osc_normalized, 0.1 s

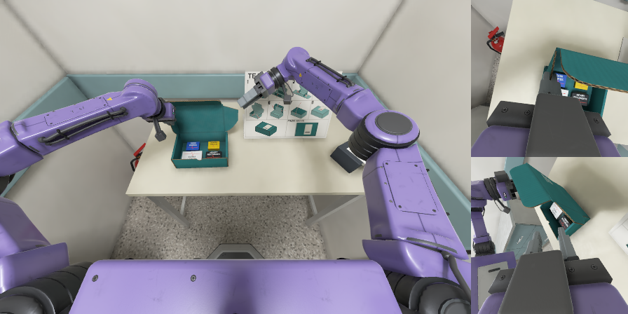R 619 -29 244, -23 80 -56, 68 -29 -68, 35. L 592 256 182, 53 4 -85, 7 -100 0, 2. Base. Head 0 55. Camera 122 0 608, 57 0 -82, 0 -100 0

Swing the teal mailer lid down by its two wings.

[0.015, -0.018, 0.009, -0.060, -0.172, 0.090, 0.18, 0.000, 0.000, 0.000, 0.000, 0.000, 0.000, 1.00, 0.000, 0.000, 0.000, 0.000, 0.000]
